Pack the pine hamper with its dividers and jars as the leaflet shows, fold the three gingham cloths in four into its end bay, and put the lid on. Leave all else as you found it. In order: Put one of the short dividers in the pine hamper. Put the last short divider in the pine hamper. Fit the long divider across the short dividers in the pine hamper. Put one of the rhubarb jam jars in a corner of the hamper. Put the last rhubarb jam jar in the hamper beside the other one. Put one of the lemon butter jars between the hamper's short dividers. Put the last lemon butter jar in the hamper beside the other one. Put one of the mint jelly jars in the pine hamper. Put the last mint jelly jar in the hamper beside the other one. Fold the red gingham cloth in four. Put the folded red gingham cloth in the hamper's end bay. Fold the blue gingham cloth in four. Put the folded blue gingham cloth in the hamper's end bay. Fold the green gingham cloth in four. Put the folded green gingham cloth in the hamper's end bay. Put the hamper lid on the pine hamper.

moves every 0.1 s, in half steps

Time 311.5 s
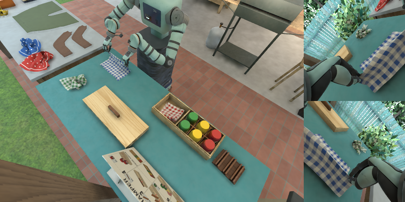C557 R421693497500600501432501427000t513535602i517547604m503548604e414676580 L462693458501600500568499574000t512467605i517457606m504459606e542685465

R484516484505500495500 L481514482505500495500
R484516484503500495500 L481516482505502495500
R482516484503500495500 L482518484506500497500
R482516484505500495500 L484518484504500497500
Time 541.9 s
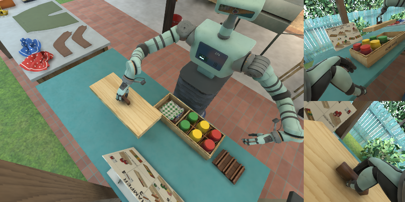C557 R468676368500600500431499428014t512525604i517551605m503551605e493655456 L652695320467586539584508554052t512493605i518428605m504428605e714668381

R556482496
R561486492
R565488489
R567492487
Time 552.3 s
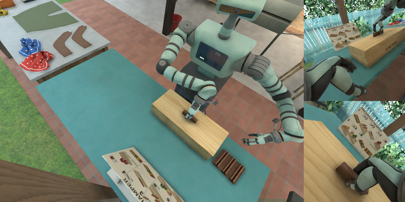C557 R568688347500600499430499428014t512525604i517551605m503552605e525649411 L652695320467586539584508554052t512493605i518428605m504428605e714668381

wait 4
R499496504
R499502504
R501506504
R501510504
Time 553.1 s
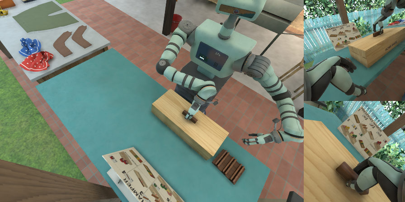C557 R568688347499600499430499428014t512525604i517551605m503552605e525649411 L652695320467586539584508554052t512493605i518428605m504428605e714668381

hold
R500512502
hold
hold
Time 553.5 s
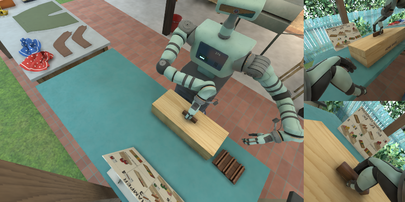C557 R568688347499600499430499428014t512525604i517551605m503552605e525650411 L652695320467586539584508554052t512493605i518428605m504428605e714668381

R498514502
hold
R501512504
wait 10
R499510504
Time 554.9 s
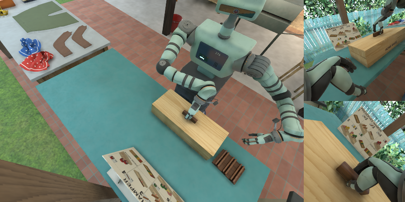C557 R568688347499600499430499428014t512525604i517551605m503551604e525650411 L652695320467586539584508554052t512493605i518428605m504428605e714668381

R499508504
R500504502
R500502502
R501500504
R501498504
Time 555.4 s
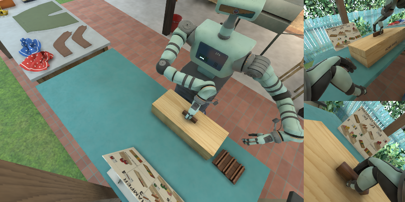C557 R568688347500600499430499428014t512525604i517551605m503552605e525649411 L652695320467586539584508554052t512493605i518428605m504428605e714668381

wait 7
R500496502
R500494502
R501492504
hold
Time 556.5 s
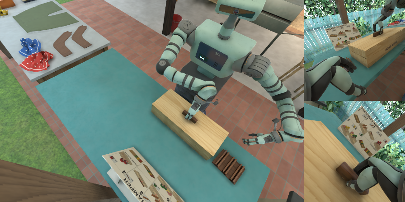C557 R568688347500600499430499428014t512525604i517551605m503552605e525649411 L652695319467586539584508554052t512493605i518428605m504428605e714668381

R498490502
R498490502
hold
R501494504
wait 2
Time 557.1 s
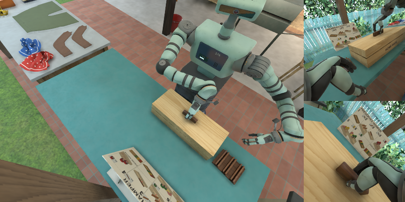C557 R568687347500600499430499428014t512525604i517551605m503552605e525649411 L652695319467586539584508554052t512493605i518428605m504428605e714668381

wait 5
R499494504
hold
hold
R499492504
R499490504
R499488504498498500500
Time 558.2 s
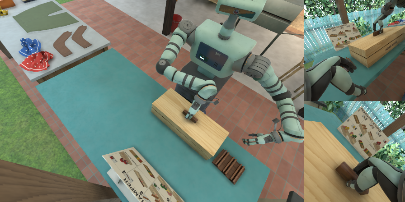C557 R568687347500600499430499428014t512525604i517551605m503552605e525648411 L652695319467586539584508554052t512493605i518428605m504428605e714668381

R499488504
R499488506
R499488506
hold
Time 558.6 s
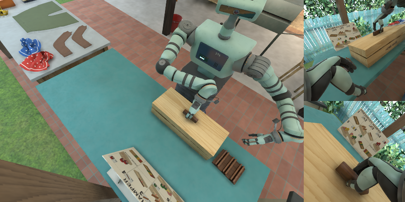C557 R568686347500600499431499428014t513525604i517551605m503552605e525648411 L652695319467586539584508554052t512493605i518428605m504428605e714668381

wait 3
R499494504
R499496504
R497498506
R499498504
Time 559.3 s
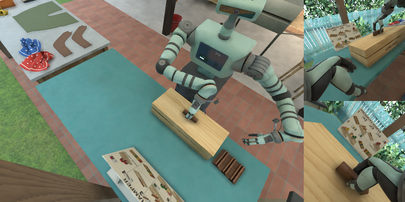C557 R568686347500600499431499428014t513525604i517551605m503552605e525648411 L652695319467586539584508554052t512493605i518428605m504428605e714668381

R499498504
R499498504
R499500504
R499500504
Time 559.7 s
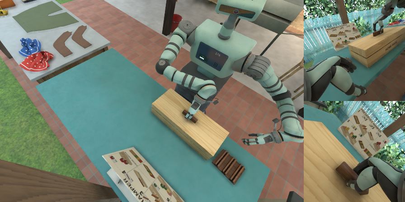C557 R568687347500600499431499428014t512525604i517551605m503552605e525649411 L652695320467586539584508554052t512493605i518428605m504428605e714668381

hold
R501498504
R501500504
R501500504
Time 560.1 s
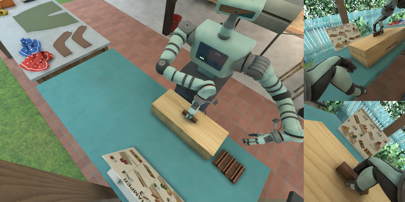C557 R568688347500600498431499428014t512525604i517551605m503552605e525649411 L652695320467586539584508554052t512493605i518428605m504428605e714668381

R501500504
R500500502
R498502502
R499504504
R500496502
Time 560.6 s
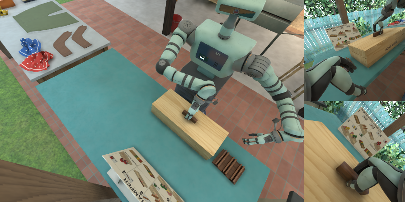C557 R568688347500600498431498428014t512525604i517551605m503552605e525650411 L652695320467586539584508554052t512493605i518428605m504428605e714668381

hold
hold
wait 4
R499500504
R499506504
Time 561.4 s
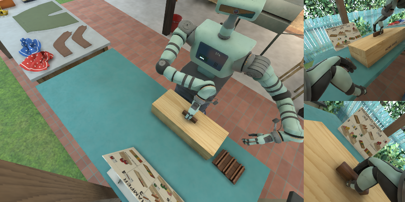C557 R568688347500600498431499428014t512525604i517551605m503552605e525649411 L652695320467586539584508554052t512493605i518428605m504428605e714668381

R501512504
R499516504
R498518502
R498520502
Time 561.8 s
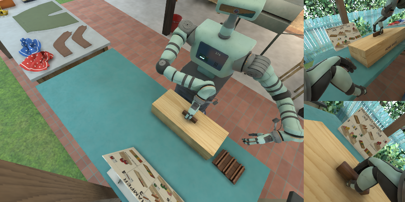C557 R568689347499600498431498428014t512525604i517551605m503551604e525650411 L652695320467586539584508554052t512493605i518428605m504428605e714668381

R498522502
R498524502
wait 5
R498526502
hold
R498524502
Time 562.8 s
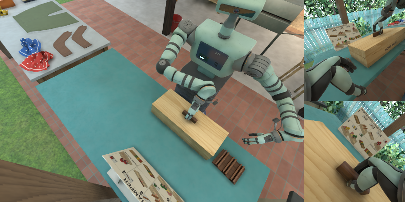C557 R568689347500600498431498428014t512525604i517551605m503552604e525650411 L652695320467586539584508554052t512493605i518428605m504428605e714668381

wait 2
R498520502
R498514502
R498510502
R499506504
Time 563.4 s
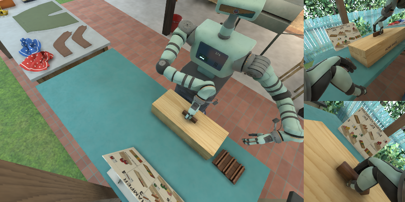C557 R568689347500600498431499428014t512525604i517551605m503551604e525650411 L652695320467586539584508554052t512493605i518428605m504428605e714668381

R499500504
Rt504527488i500482492m501491496
R501498504t501510497i500494498m500497499
Rt500499500i500501500m500501500
R500500502i500501500m500501500
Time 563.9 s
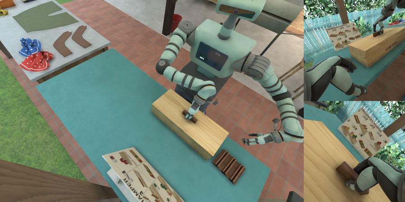C557 R568688347500600498431499428016t512524604i517552605m503553605e525650411 L652695319467586539584508554052t512493605i518428605m504428605e714668381

Rt500499500i500501500m500502500
Rt500499500i500502500m500502500
Rt500495500i500506500m500506500
Rt500489500i500512500m500511500
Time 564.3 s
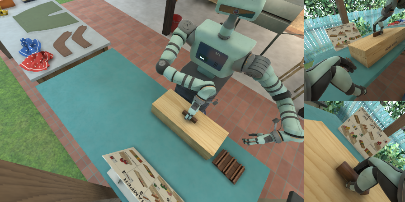C557 R568689347500600499431499428021t512522604i517555605m503556605e525650411 L652695320467586539584508554052t512493605i518428605m504428605e714668381

Rt501482500i500514500m500514501
Rt501483499i501510500
Rt501487499
Rt500496500i501502500m501503500
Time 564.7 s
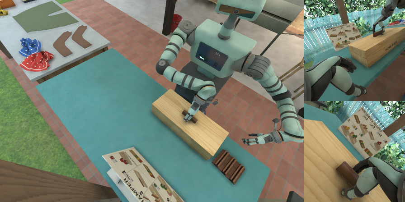C557 R568689347500600499431499428052t513504604i517569605m503568605e525650411 L652695320467586539584508554052t512493605i518428605m504428605e714668381

Rt500504501
Rt500506501
hold
Rt500502500i500499500
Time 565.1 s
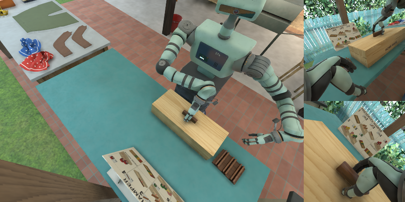C557 R568689347500600499431499428050t513507604i518569605m504570605e525650411 L652695320467586539584508554052t512493605i518428605m504428605e714668381

Rt500507500i500496500m500497500
R499496504t500498500i500504500m500503500 Lt501503500i500497500m500497500
R499492504t500491500i500511500m500509500 L498494502t501509500i500491500m500491500
R500486502t500487500i500513500m500511500 L499488504498498498500t500514500i500487500m500486500
R500474502t500492500 L499482504494494497500t500515498i500487499m500485499
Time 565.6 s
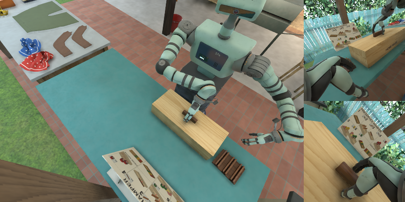C557 R568688347500600499431499428060t513503605i518575606m504575606e525649411 L652695320467586539584508554064t513498605i518422606m503423606e714668381

R501464504m500504500 L497476505494492497500
R501456504 L495470505493490495500i500496499m500496500
R499452504502502500500 L493466505491488495500
R490454515e485456496 L493466505489490495500
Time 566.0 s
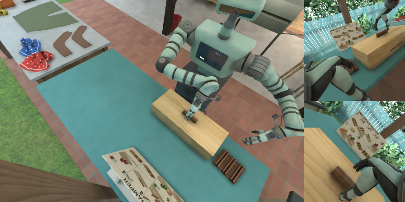C557 R568679347500600499431499428071t513498605i518581605m504581606e524643410 L651689320468590530579508560081t513511603i518411604m503411605e716666383

R481458527t500497500i500503500m500503500e471444506 L493466505489490493500
R470464544498500502500t500492499i500507499m500509500 L493464505491488493500
R459468558497502505500i500507499 L495464505491488495500
R453474567497502505500 L493466505491490495500
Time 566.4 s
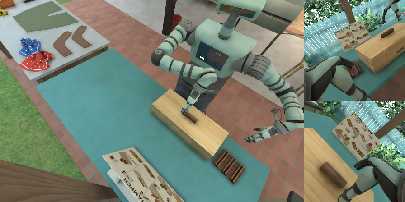C557 R561671356498600497430497428081t513491604i518587605m504588606e515633414 L650682320470593521574509566081t513511603i518411604m503411605e718663385

R449476572497502505500 L493466505491490493500
R447476574497502505500 L493466505489488495500
R447478574499502504500e447450556 L495466505489488495500e504494501
R447478574499502504500e452454561 L495466505491490493500e505492495
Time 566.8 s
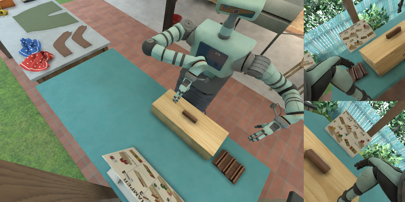C557 R550666371495600493430492429081t513490603i518589604m504590606e502624425 L648675320473596511569511572081t513511603i518411604m503411605e720660385

R449476574499502504500e454468565 L493466505491490493500
R449476574497502505500e455474573 L493466505489488495500
R449480572497502505500e460484576 L495468505489490495500
R463484555499502504500e472498558 L495474505494492497500
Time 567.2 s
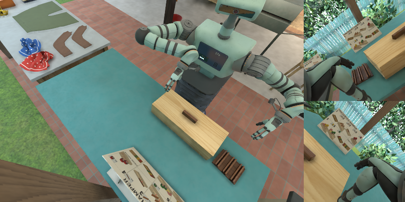C557 R539662386492599490429487430081t513490603i518589604m504590606e492618441 L647668320477597502563513576081t513511603i518411604m503411605e721657384

R477490539503502504500e486558528 L497482505496494499500
R483492525e498632512 L498488502498496498500
R487496510500500502500e505614505 L498488500498498498500
R494498503 L498488502498498498500
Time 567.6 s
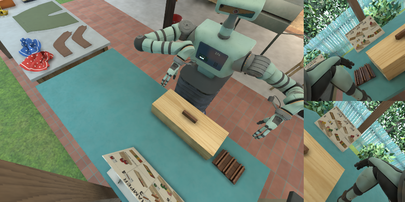C557 R534660392491599491429487431081t513490603i518589604m504590606e491637445 L646665320478598499561514578081t513511603i518411604m503411605e721655383

hold
R501498504498500500500
R500498502
R500498502500500500500
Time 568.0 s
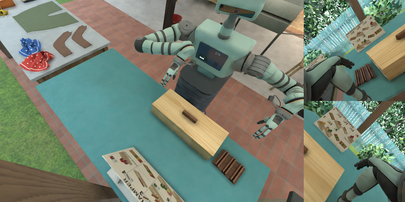C557 R534660392490599490429486431081t513490603i518589604m504590606e491638446 L646665320478598499560514579081t513511603i518411604m503411605e721654383

hold
hold
hold
hold
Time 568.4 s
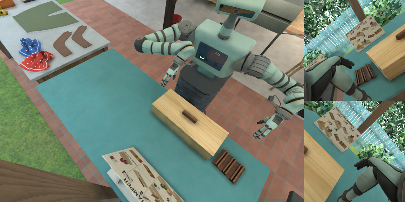C557 R534660391490599490429486431081t513490603i518589604m504590606e491637445 L646665320478598499560514579081t513511603i518411604m503411605e721654383

hold
hold
hold
hold
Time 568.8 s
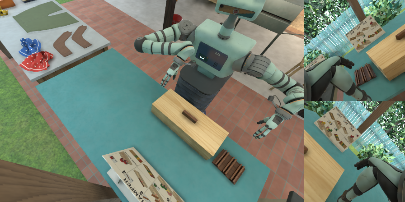C557 R534660392490599490429486431081t513490603i518589604m504590606e491637445 L646665320478598499560514579081t513511603i518411604m503411605e721654383

done
